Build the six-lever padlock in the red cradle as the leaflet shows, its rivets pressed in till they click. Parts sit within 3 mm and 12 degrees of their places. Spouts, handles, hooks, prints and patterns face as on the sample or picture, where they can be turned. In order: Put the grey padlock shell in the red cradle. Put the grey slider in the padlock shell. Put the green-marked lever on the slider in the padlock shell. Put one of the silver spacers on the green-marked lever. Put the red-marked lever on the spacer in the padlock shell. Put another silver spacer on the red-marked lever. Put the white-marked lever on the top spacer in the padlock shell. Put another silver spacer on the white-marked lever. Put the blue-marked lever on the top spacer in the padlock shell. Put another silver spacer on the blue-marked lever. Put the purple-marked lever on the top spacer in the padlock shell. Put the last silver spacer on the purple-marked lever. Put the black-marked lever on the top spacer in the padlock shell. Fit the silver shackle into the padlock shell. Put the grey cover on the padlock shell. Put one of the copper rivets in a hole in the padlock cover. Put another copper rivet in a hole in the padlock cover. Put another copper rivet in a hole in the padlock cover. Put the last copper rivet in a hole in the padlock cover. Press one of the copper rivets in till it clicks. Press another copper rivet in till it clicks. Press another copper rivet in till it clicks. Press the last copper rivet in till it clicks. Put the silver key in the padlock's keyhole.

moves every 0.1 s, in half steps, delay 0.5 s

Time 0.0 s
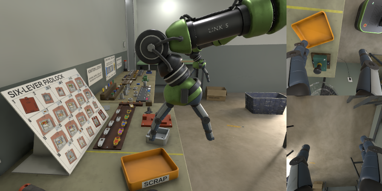C518 R599569555500600500400500509126t500425646i512574647m488574647e631481493 L525558348500600500600500491126t500575645i512426647m488426647e588472339

R502496496 L505498497
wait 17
R505496497t500501500i500499500m500499500 L503496501501504502500t500499500i500501500m500501500
R512486489500494500500t500509500i500491500m500491500 L498498511502520506500t500491500i500509500m500509500
R523476477500486500500t500512500i500488500m500488500 L490500524501540512500t500488500i500512500m500512500
R544476451501474502500t500511500i500489500m500489500 L483502543499568520500t500489500i500511500m500511500
R566482426501462502500t500510499i500490499m500490499 L479502561496590527500t500489500i500511500m500511500
R584490406500454500500t500511500i500489500m500489500 L484504576494608531500t500497500i500502500m500502500
R594492397500448500500t500511500i500489500m500489500 L493504585492616530500t500486501i500511501m500511501
R597494394500446500500t500512500i500488500m500488500 L511506590488622528500t500496500i500503500m500503500
R597496397502446499500t500511498i500489497m500489497 L527506593484622526500t500488501i500510501m500510501
R585498408502454499500t500511494i500489493m500489493 L556506592481624522500t500503499i500499499m500499499
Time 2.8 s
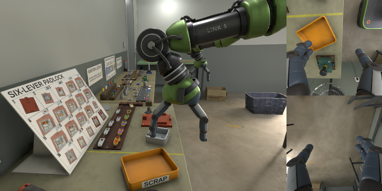C518 R601567552500600500400500503109t500436646i512562647m488562647e635487487 L523559351496600501597504474110t500564646i512437647m488437647e590473342

R568498426502462499500t500512488i500488487m500488487 L581506590479622519500t500503499
R545498452499476498500t500512485i500488486m500488486 L607506582479620515500
Rt500511489i500489490m500489490 L625506572478614510500
Rt500511494i500490495m500490495 L638506560477606506500
Rt500503499i500499499m500499499 L644506547478598500500
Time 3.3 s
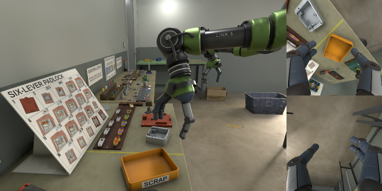C518 R618566534499600500404499471077t500452645i512546646m488546646e656505461 L521560368479598506550516415089t500553646i512447647m488447647e605487350

Rt500503500i500498500m500498500 L649506533479590498500
Rt500505498i500496499m500496499 L651504522481586494500
Rt500513493i500490496m500490496 L653504511483582492500
Rt500503499i500498500m500498500 L653504504483580490500
Rt500498502 L653506497483578490500
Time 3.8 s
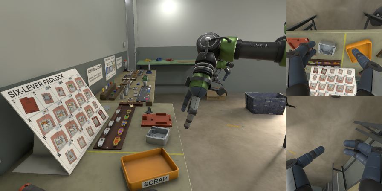C518 R626566525500600500411500455041t500470630i512528631m488528631e665509449 L540561384476596511472504404094t500556645i512445647m488445647e632502349

L651508491485576489500
L650516482484576487500
L643524475485574486500
L615536470487564487500
L579544470490548490500
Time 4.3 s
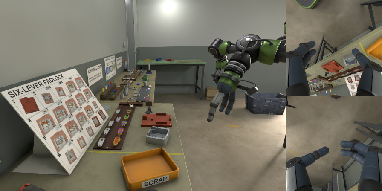C518 R626566525500600500411500455024t500480626i512521629m488521629e665509449 L570562389485599509423495436094t500556645i512445647m488445647e655509337

L545538477494530492500
hold
hold
hold
hold
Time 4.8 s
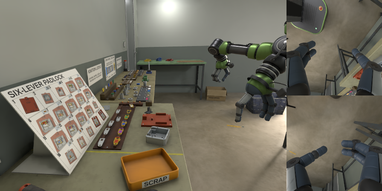C518 R626566525500600500411500455032t500475630i512524631m488524631e665509450 L598566386497600502402497482094t500556645i512445647m488445647e670509320

hold
hold
R502498496
R504498495
L503498498
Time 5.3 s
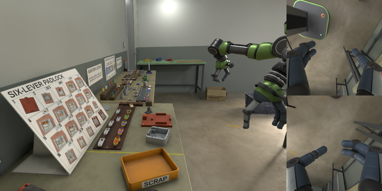C518 R626566525500600500411500455032t500475630i512524631m488524631e665509450 L603571384500600500400500495094t500556645i512445647m488445647e673508316

hold
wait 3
B504500500
B511500500
B520499501
B529499501
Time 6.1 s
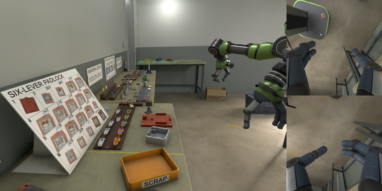C518 R627566524500600500411500455032t500475630i512524631m488524631e665509449 L604571383500600500400500495094t500556645i512445647m488445647e673508316

R493500500 L493504500500500500500 B537499502
B544499501
L494502499 B550498502
B556498502
B560498502
B563498502
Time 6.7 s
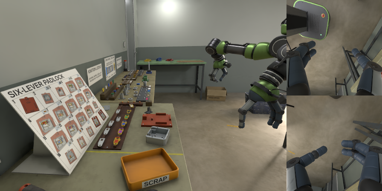C518 R618565525500600500411500455032t500475630i512524631m488524631e654509450 L596570384500600500400500495094t500556645i512445647m488445647e662508317

B564497502
L501500497 B564498503
B563498502
B561498502
R505498497501500502500 B558498502
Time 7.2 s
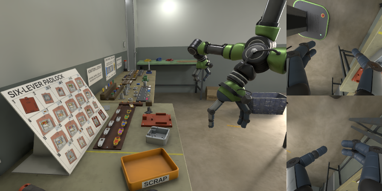C518 R593565528500600500411500454032t500475630i512524631m488524631e631509453 L571571387500600500400500494094t500556645i512445647m488445647e641508320

B553498502
B548498502
B541498502
B533499501
B524500501
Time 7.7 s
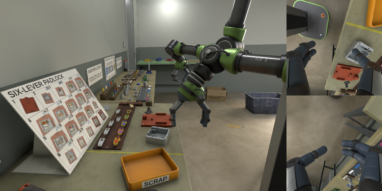C518 R559566531500600500412500453032t500475630i512524631m488524631e599509457 L538571390500600500400500493094t500556645i512445647m488445647e609508323

B516500500
hold
hold
hold
L507498507500512500500t500501500i500499500m500499500 B501500500
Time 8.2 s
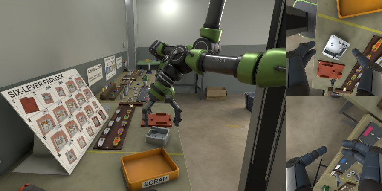C518 R535566533500600500412500453032t500475630i512524631m488524631e576509459 L515571392500600500400500493094t500556645i512445647m488445647e586508325

L509500516500528500500
L515506529500548500500
L521514534500564500500
L521522527500560500500
L516526516501548502500
